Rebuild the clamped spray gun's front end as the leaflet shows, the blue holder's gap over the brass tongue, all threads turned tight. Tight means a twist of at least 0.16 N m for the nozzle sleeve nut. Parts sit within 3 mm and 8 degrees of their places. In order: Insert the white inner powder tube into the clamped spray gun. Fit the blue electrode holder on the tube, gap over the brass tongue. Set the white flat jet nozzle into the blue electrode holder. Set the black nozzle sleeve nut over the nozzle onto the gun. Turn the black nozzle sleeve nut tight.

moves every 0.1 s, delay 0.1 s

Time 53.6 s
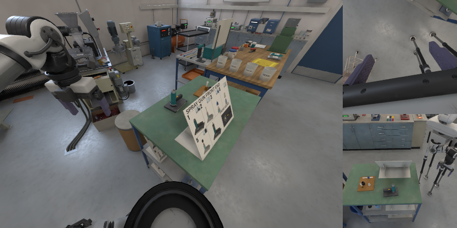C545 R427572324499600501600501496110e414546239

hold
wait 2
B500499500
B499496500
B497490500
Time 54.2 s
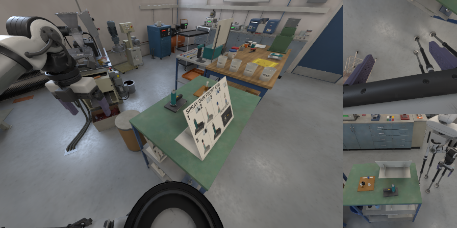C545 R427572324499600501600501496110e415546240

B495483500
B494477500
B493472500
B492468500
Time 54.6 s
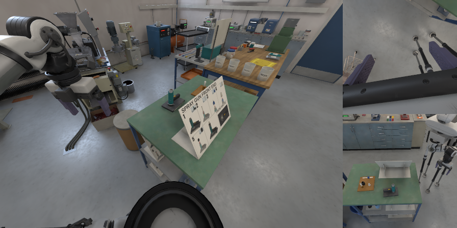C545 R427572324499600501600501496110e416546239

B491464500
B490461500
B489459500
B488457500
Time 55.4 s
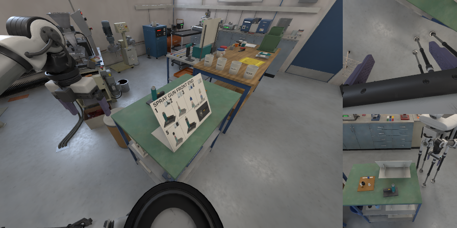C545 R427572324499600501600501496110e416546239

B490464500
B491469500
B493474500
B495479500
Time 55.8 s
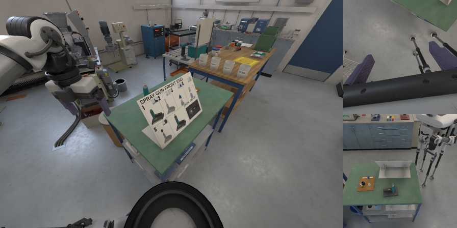C545 R427571324499600501600501496110e415546240

B496484500
B497490500
hold
B501498501
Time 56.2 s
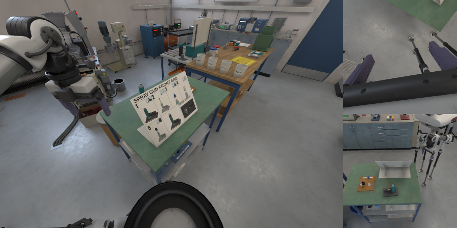C545 R427571324499600501600501496110e414546240

B502496503
B503493506
B504490508
B506487509
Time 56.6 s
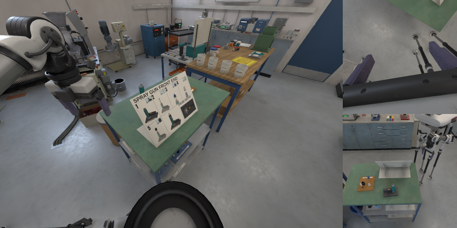C545 R427572324499600501600501496110e414546240

B507484511
B508481513
B508479515
B510477517
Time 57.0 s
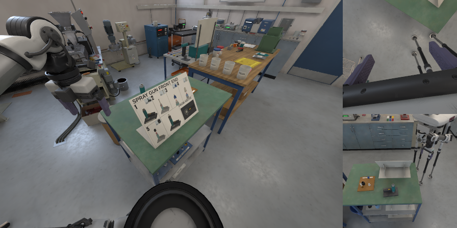C545 R427572324499600501600501496110e415546240

B511474519
B512472520
B513469522
B514467524
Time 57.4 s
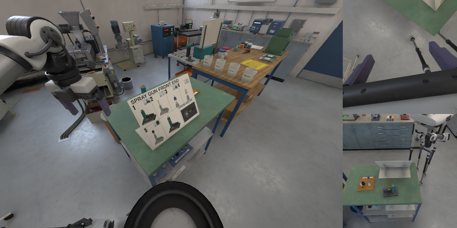C545 R427572324499600501600501496110e415546240

B515465525
B516464526
B517462528
B518461529
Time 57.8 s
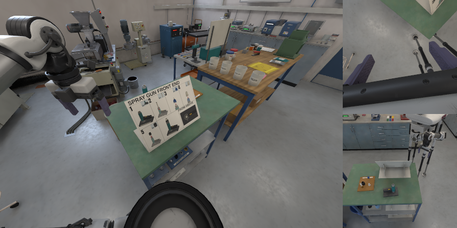C545 R427572324499600501600501496110e416546240

B519459530
B519458531
B519456532
B520455532
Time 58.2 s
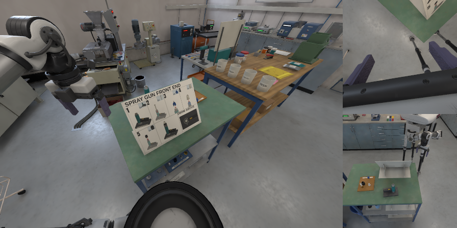C545 R427572324499600501600501496110e416546239

B520455533
B520454533
B521454534
B521453534
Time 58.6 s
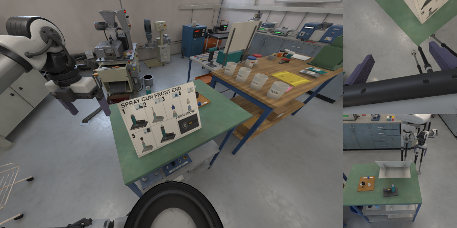C545 R427572324500600501600501496110e416546240

B521453534
B521453534
B521454534
B521454534
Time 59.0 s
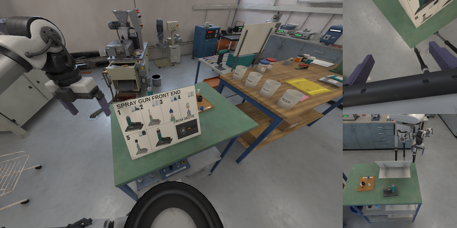C545 R427572324499600501600501496110e416546240

B520455533
B520455533
B520456532
B519457531
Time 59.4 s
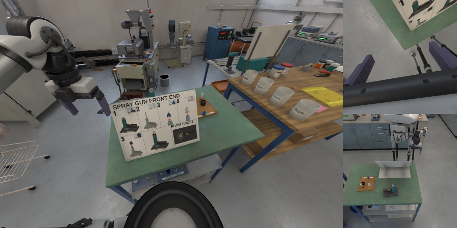C545 R427572324499600501600501496110e416546240

B518458530
B518460530
B517461529
B516463527
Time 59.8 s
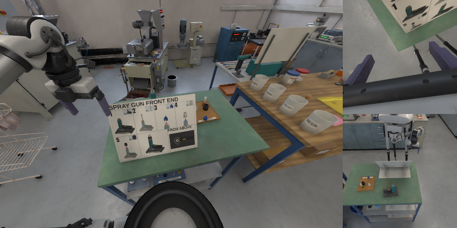C545 R427572324499600501600501496110e415546240

B515465525
B515467524
B514469523
B513471521
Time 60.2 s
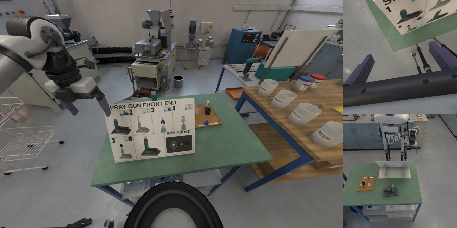C545 R427572324499600501600501496110e415546240

B512473519
B510476517
B509478516
B508481514
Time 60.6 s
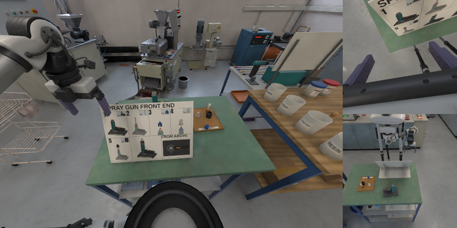C545 R427572324499600501600501496110e414546240

B507483512
B506486510
B505489508
B503492506
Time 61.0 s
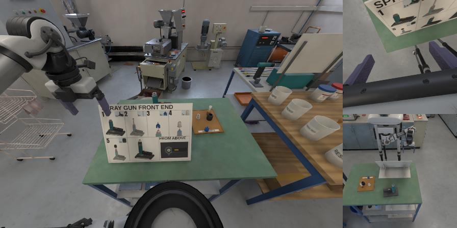C545 R427572324499600501600501496110e414546240

B502495504
hold
hold
hold
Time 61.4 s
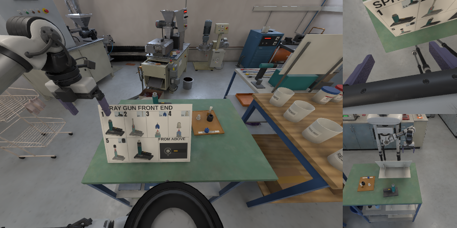C545 R427572324499600501600501496110e414546240

hold
hold
hold
R500498503501500501500
R500495508502500502500
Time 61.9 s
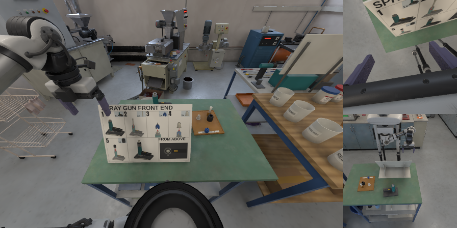C545 R427572324499600501600501496110e414546240

R500491515504500502500e499501512
R501486521506500503500e498502517
R502482528508500505500e499501522
R503477533510500506500e500500527
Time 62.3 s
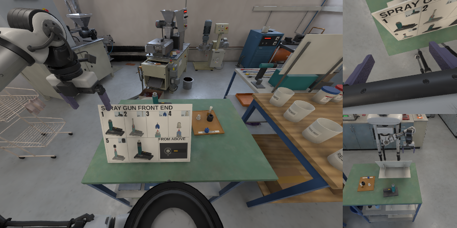C545 R427567331495600508600505496110e414546247

R505472538511500505500e501501532
R507468543513499505500e503500536
R511464546515499505500e505500539
R515460548516499504500e507501542
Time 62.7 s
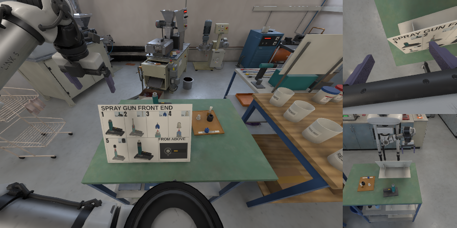C545 R430554347488596524599513498110e415546261

R518456548517498502500e510501545
R520455548518497500500e514501547
R523454548518497498500e518502548
R526454547518496496500e522502549
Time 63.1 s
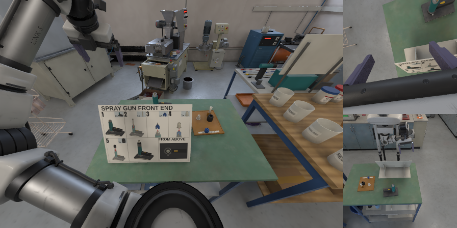C545 R438536367485587546599514504110e421546281

R528456544517496494500e526501550
R529459542515496493500e529502547
R530464540514495491500e533502546
R531469538512495489500e536503543
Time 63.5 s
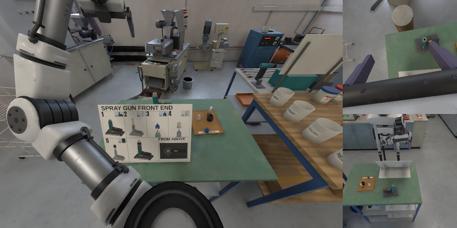C545 R449517385490576564599502512110e433546302

R532475536510495488500e538503540
R533481534507496488500e540502537
R534488533505496488500e542503534
R535494531503496488500e542503530
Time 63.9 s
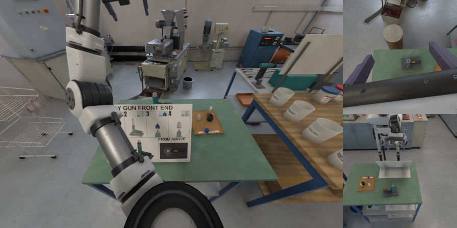C545 R463507400499569573597483517110e450547317

R536500528501496489500e541503525
R536504525499497490500e540502521
R536507523498497491500e539502518
R535509520497498492500e536502515
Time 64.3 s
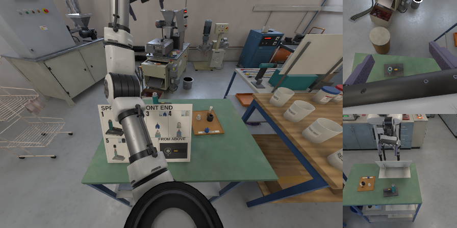C545 R478507411507568573592467522110e467547327

R533511517496498493500e533502511
R530512514496499494500e529502509
R527511511497499495500e525501508
R523510509497499497500e520502505
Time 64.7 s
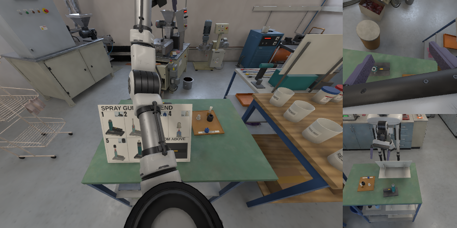C545 R491512418513571569588459526110e480548331

R518508506498499498500e515501504
R512505504498500498500e510500501
R506503502499500499500
hold
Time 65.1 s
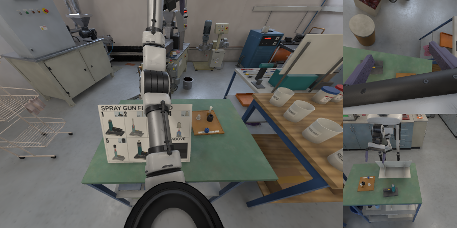C545 R497515421514573567586457528110e484548332

hold
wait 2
R501499500
R503497500501499499500
R506494501502498497500e510501502
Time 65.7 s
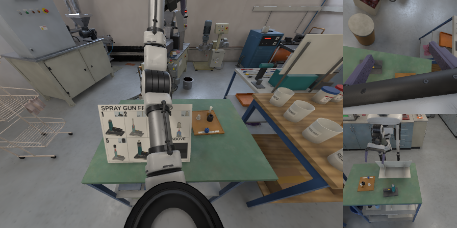C545 R498515421514573567586457528110e485548332

R509491501503497496500e516502503
R511490501503496495500e520502502
R512490502503494493500e522501502
R513491502503493492500e525501502
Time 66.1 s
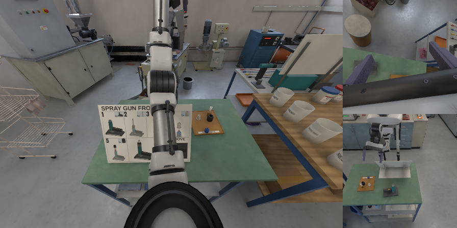C545 R502511421516569571581450530110e493548333

R514493502502493491500e529502501
R515498503501492489500e532502501
R515504504499491488500e535503499
R516513504496490488500e538503497
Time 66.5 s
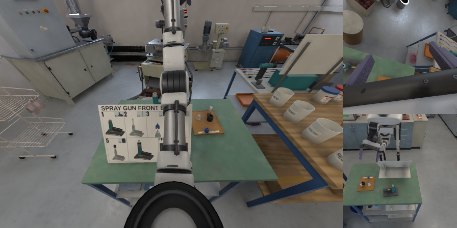C545 R507509422519565574569438537110e506549333

R518521503493490488500e540504495
R521530503491489489500e543505493
R524539502488489490500e543505491
R529549500485490491500e542506489
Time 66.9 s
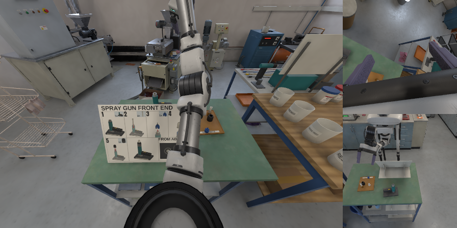C545 R515519424520569569550432553110e523551330

R532557496483491493500e542505487
R536563492481492495500e541506484
R540566486480493498500e540507482
R541568481479494501500e538507480
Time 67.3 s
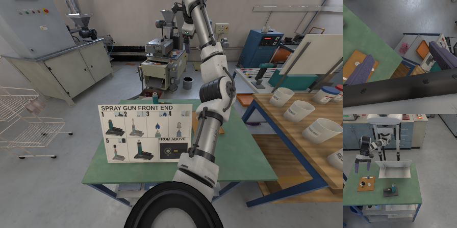C545 R529544422521583552536444574110e540554324

R542568476479496503500e536506479
R541564472480498505500e532506480
R538559468482499507500e530506480
R535553467483500508500e526505479
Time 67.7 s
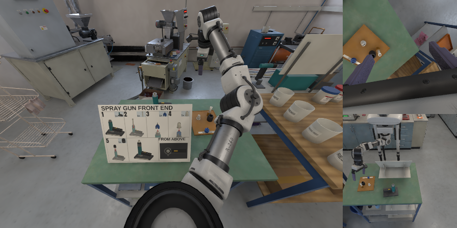C545 R544569413516594530534466588110e551557317

R531546468485501508500e522504481
R526539470487501507500e518504484
R521532474490501506500e515504486
R516524479492501505500e511503489
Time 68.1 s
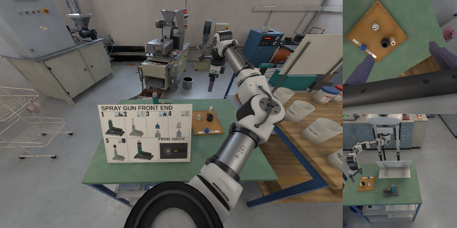C545 R559592399505600507537492593110e563559308

R511516485495501504500e508502493
R505508492497501503500e504502495
R502503497e501500499
hold
